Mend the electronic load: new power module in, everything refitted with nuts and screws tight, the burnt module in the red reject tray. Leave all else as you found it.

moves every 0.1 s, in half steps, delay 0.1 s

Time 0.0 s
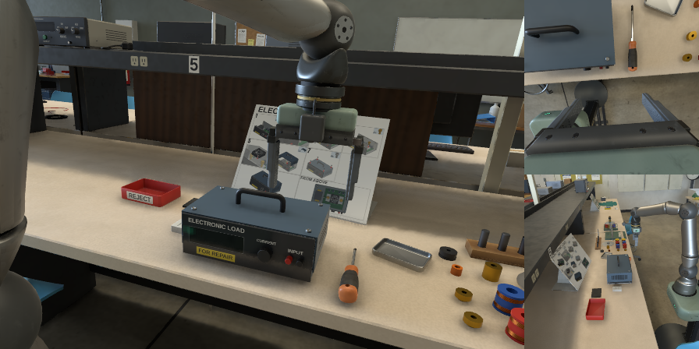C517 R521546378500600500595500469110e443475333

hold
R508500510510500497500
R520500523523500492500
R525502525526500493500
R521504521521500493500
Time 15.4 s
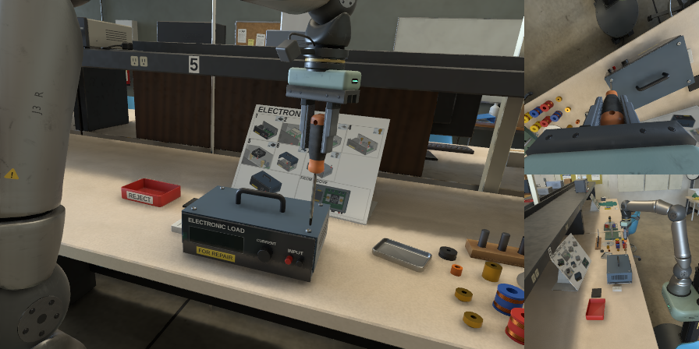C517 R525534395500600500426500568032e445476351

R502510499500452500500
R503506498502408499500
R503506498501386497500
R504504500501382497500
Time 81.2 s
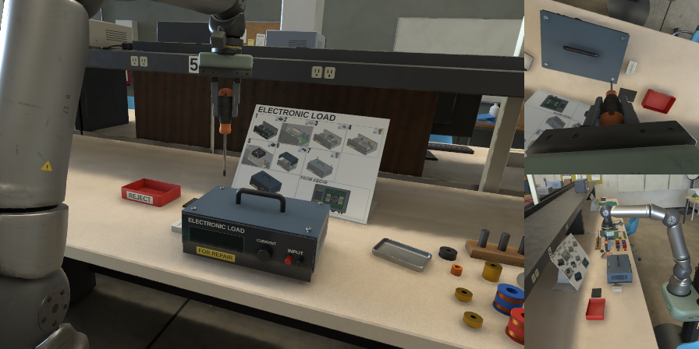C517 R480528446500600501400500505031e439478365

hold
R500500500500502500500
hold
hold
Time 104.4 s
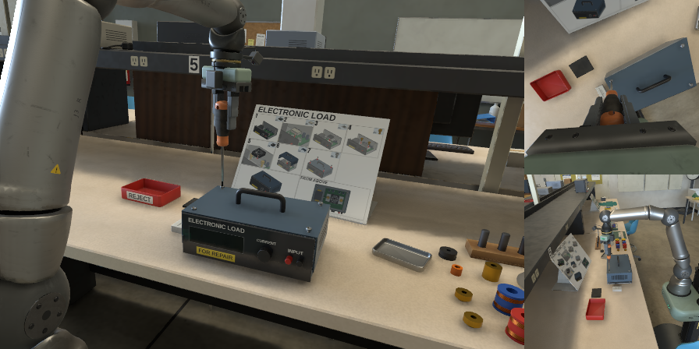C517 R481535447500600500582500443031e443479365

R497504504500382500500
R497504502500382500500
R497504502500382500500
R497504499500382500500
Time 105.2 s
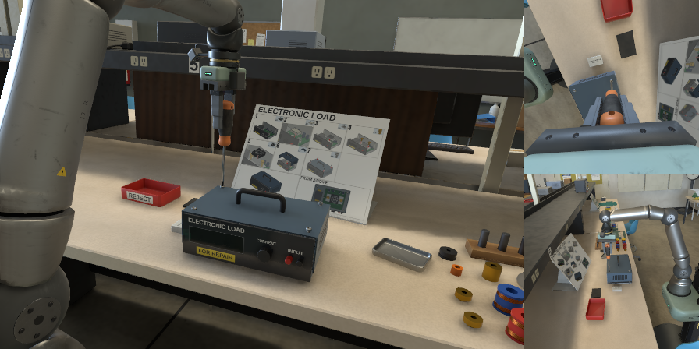C517 R480535447500600500538500592031e446479363

R498504497501382502500
R499504498499388503500
R499504498498430501500
hold
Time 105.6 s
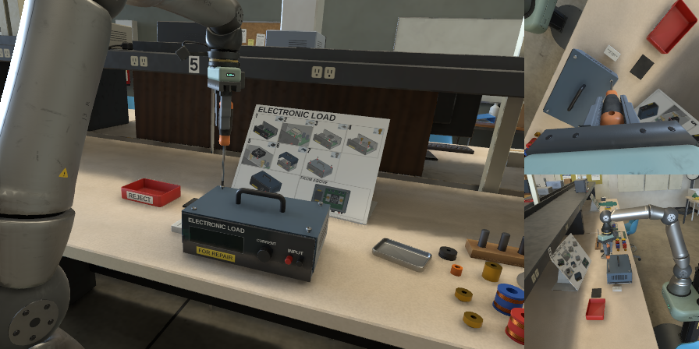C517 R479535447500600500459500591031e447478362

R499504498501496502500
hold
R498504501
hold
R498496501
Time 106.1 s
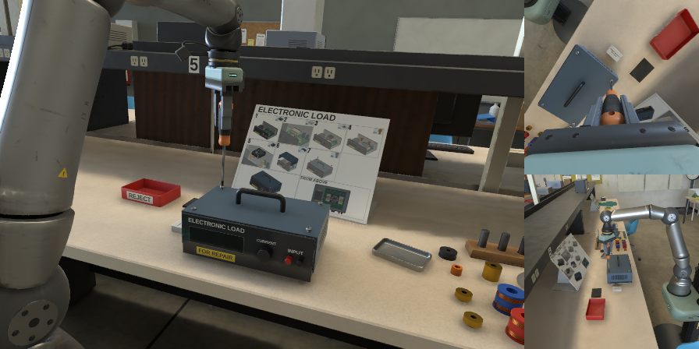C517 R479535446500600500455500589031e447478362

R498490501498508501500
R498490501498548501500
R501494502500592500500
R502498503500612500500
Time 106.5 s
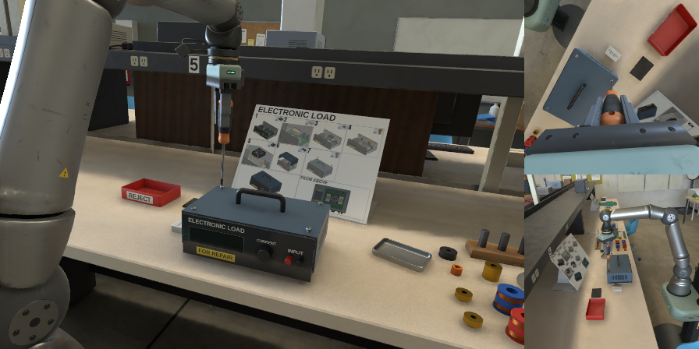C517 R479533447500600499470501595031e447479363

R502500503500616500500
R504500503500618500500
R503498501500616500500
R503500501500616500500
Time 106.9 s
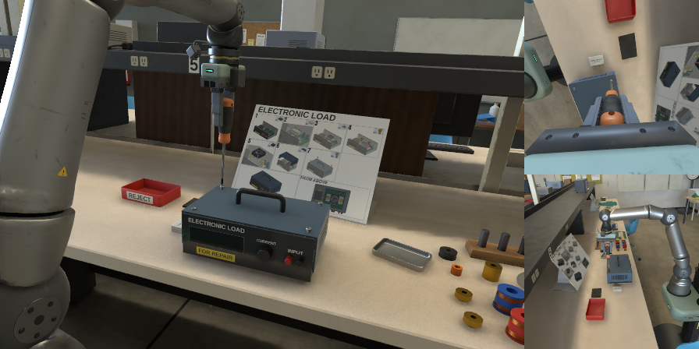C517 R480533447500600500554500584031e446479364

R503500501499616498500
R503500498499616498500
R503500498500616500500
R503498498500618500500
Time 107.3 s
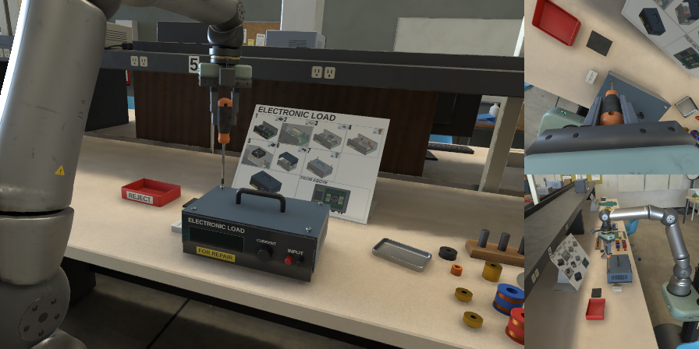C517 R480533447500600500599500512031e444479364

R502498499500616500500
R501500497500616500500
R501500497500618500500
R501500497500618500500
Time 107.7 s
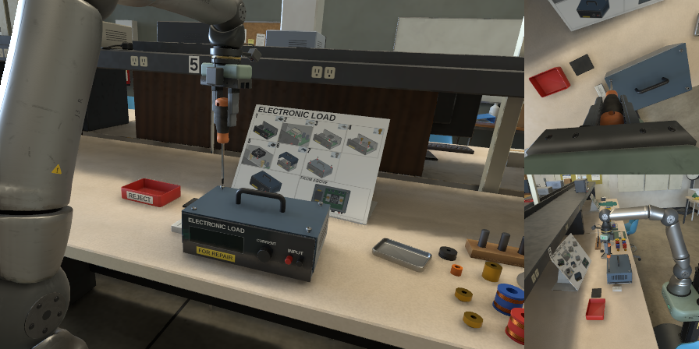C517 R481533447500600500572500431031e443479365

R500500496500616500500
R498500497500616500500
R498500497500616500500
R499500498500618500500
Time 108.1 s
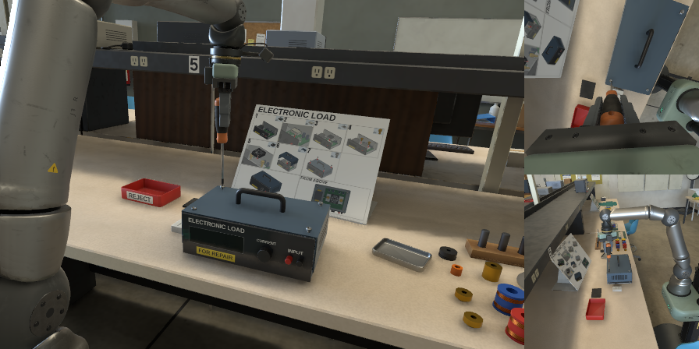C517 R481533446500600500492500400031e441479365

R497498499500618500500
R496500500500616500500
R497502499500608500500
R499508498500568500500
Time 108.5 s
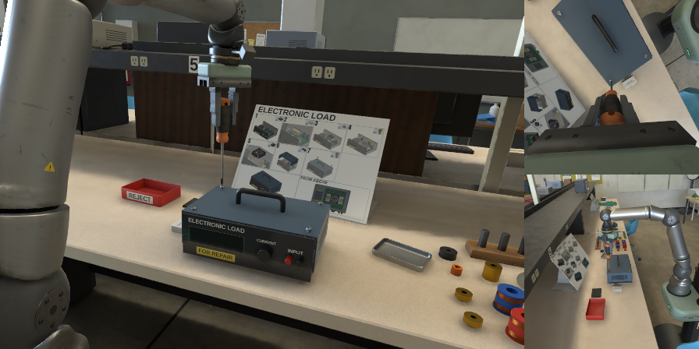C517 R480533446499600500417499444031e440478365

R500512500500516500500
R500510500500454500500
R502506499498406501500
R503504501498386501500
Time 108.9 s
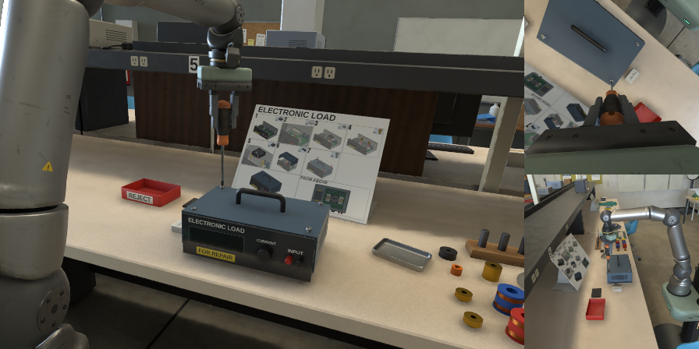C517 R480535446500600501410500457031e439478365

R503504501498382501500
R501504502497380499500
R501504502498382501500
R501504502498382501500
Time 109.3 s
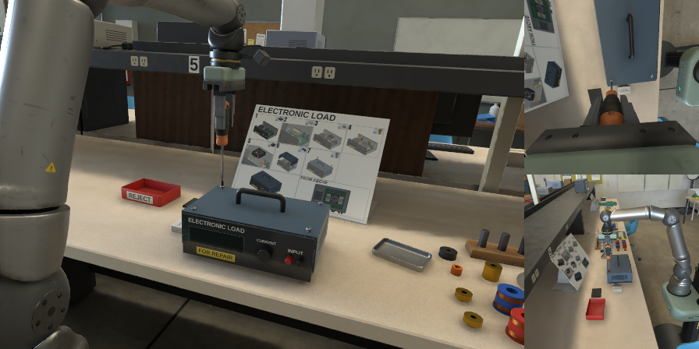C517 R480535446500600500475500403031e441478365

R501504502500382500500
R501504502500380500500
R502504503498382501500
R500504504498382501500
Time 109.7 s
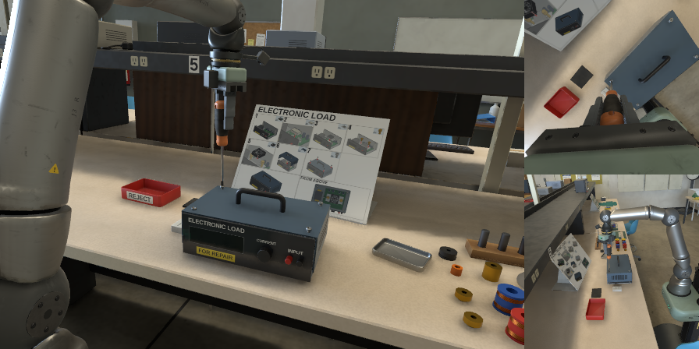C517 R481535447500600500559501420031e443478364

R497504504500382500500
R498504501502382499500
R498504501500380500500
R498504501500380500500
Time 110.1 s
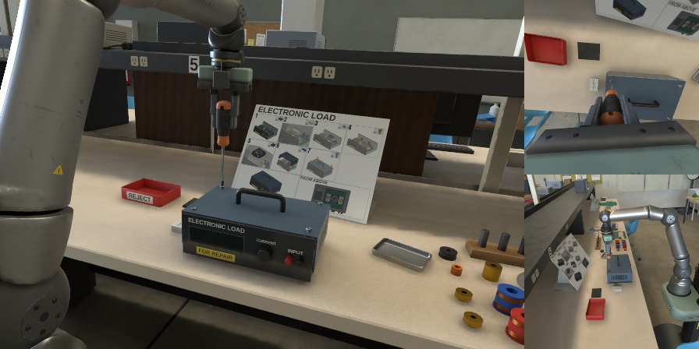C517 R480535447500600500600500495031e444479364

R497504502500382500500
R496504500500382500500
R497504499500382500500
R497504499500382500500
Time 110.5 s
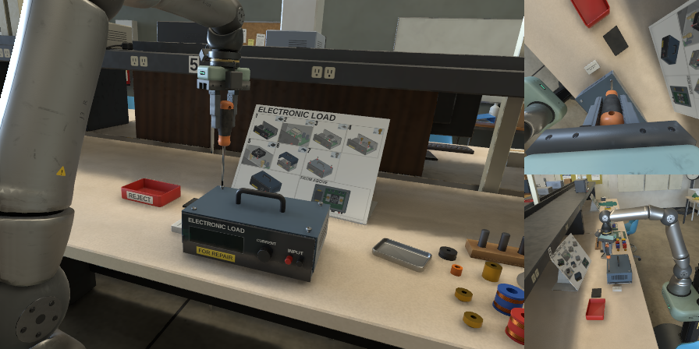C517 R480535447500600499567500574031e446479364

R498504497501382502500
R498504497501382502500
R498504497500382500500
R499504498500380500500
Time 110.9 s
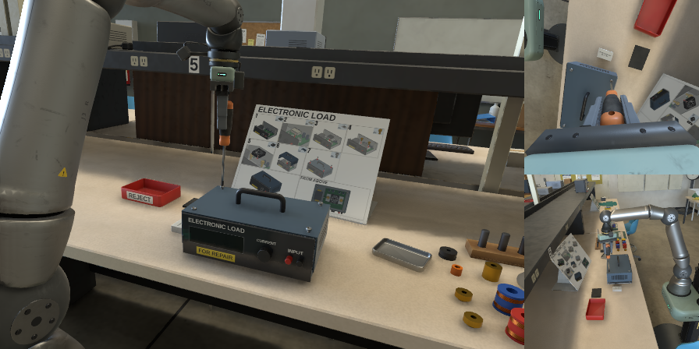C517 R479535447500600500485500599031e447478362

R501504497499388503500
R501504497499432503500
R500504500500476500500
hold
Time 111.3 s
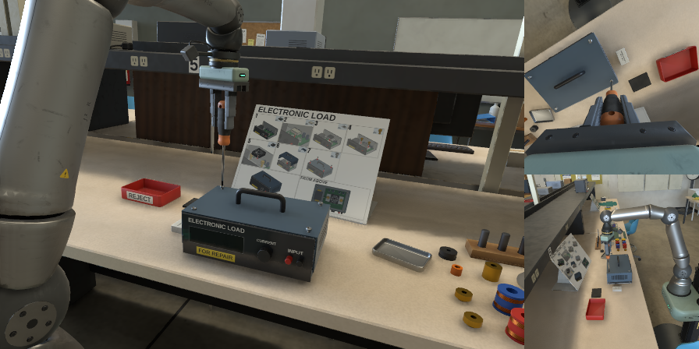C517 R479535446500600500423500563031e448478361

hold
R500490500
R499478498498502501500
R497478495498520501500
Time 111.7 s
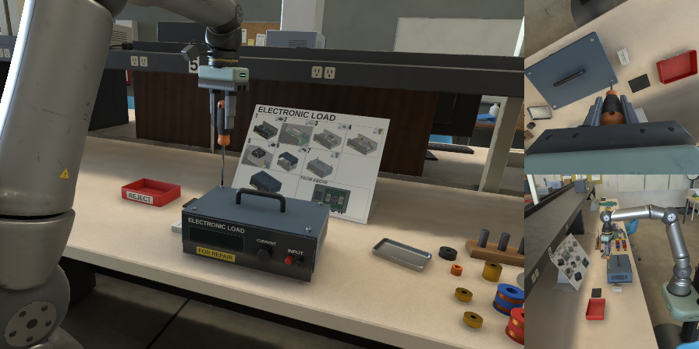C517 R479534446500600500421500562031e448478361

R498486492500544500500
R495492487500570500500
R494494481500592500500
R494496481500602500500
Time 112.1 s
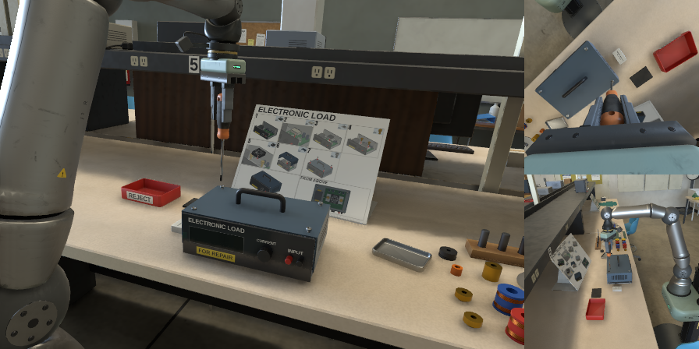C517 R478531444500600500445500583031e446478360

R493496479500604500500
R493496479500604500500
R493494479500604500500
R494496481498604501500
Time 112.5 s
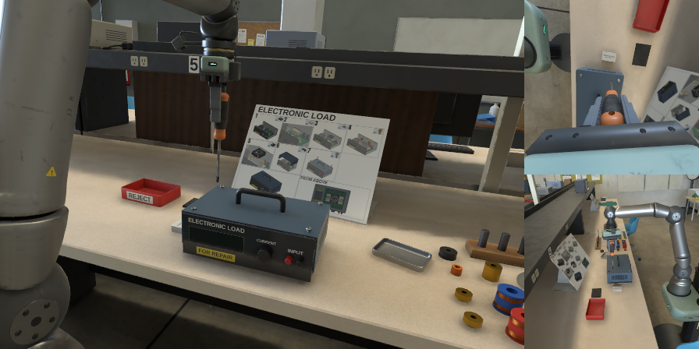C517 R477530440500600500520500598031e443476356

R494496481498604501500
R496496480499604498500
R493494479499604498500
R493496479500604500500
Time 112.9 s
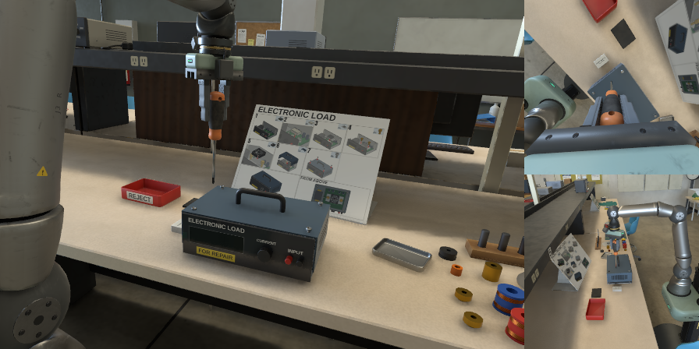C517 R476529435500600500584500554031e440475352

R494496481500604500500
R494496481500602500500
R494498481498604501500
R493496479500604500500
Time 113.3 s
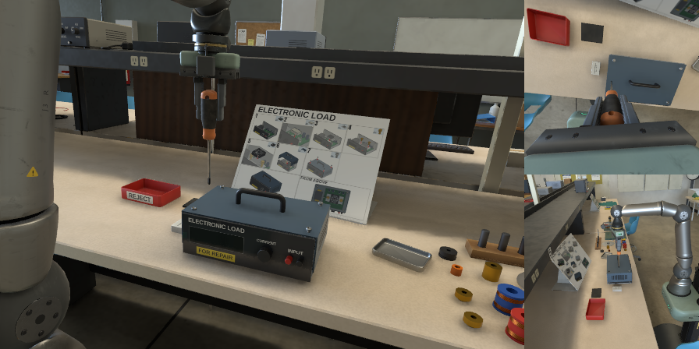C517 R474528431500600500598500479031e438474348

R493498479500604500500
R493500479500604500500
R494500481500604500500
R494500481500604500500
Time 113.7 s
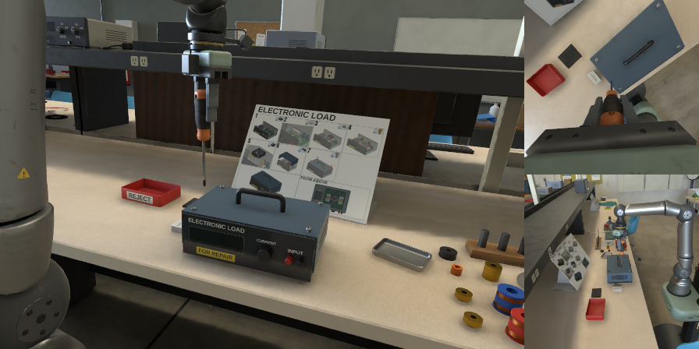C517 R473528426500600500553500415031e436474344

R494498481500604500500
R493500479500604500500
R493500479500604500500
R493498479500604500500
